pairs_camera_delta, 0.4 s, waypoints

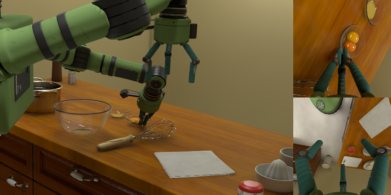R 53 -43 1133, -5 97 24, -3 -24 97, 102. L -16 89 1757, -23 68 69, -27 -73 63, 5. Camera 1433, 5 -97 -24

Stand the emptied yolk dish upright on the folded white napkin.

R: position x=+0 y=+0 z=+0 grip=+1 | L: position x=-19 y=-103 z=-42 rotation rx=+0.1 ry=-1.2 rz=+0.0 grip=-5
